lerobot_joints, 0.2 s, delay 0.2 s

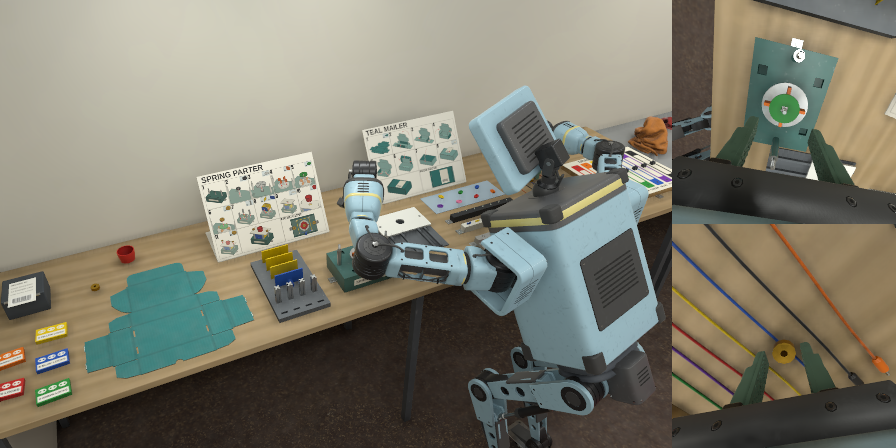R joints 123 65 -96 64 -87 85 -139, 547 -580 826, -1 0 -100, 68 74 0, 40. L joints 133 57 -84 96 98 -105 -62, 521 347 977, -1 1 -100, 98 -22 -1, 61. Torso joints 329. Base. Camera -563 1241 2002, 66 -48 -58, -59 -80 -1
{"right_j1.pos": 122.6, "right_j2.pos": 65.2, "right_j3.pos": -95.9, "right_j4.pos": 63.8, "right_j5.pos": -87.3, "right_j6.pos": 85.4, "right_j7.pos": -139.0, "right_grip.pos": 36, "left_j1.pos": 133.2, "left_j2.pos": 57.2, "left_j3.pos": -83.8, "left_j4.pos": 96.5, "left_j5.pos": 97.9, "left_j6.pos": -105.1, "left_j7.pos": -61.9, "left_grip.pos": 56, "t1.pos": 329.4, "forward.pos": 0.0, "left.pos": 0.0, "turn_left.pos": 0.0}

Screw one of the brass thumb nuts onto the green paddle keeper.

{"right_j1.pos": 121.5, "right_j2.pos": 65.2, "right_j3.pos": -96.0, "right_j4.pos": 63.7, "right_j5.pos": -87.3, "right_j6.pos": 84.2, "right_j7.pos": -139.0, "right_grip.pos": 36, "left_j1.pos": 133.2, "left_j2.pos": 57.2, "left_j3.pos": -83.8, "left_j4.pos": 96.5, "left_j5.pos": 97.9, "left_j6.pos": -105.1, "left_j7.pos": -61.9, "left_grip.pos": 56, "t1.pos": 329.4, "forward.pos": 0.0, "left.pos": 0.0, "turn_left.pos": 0.0}
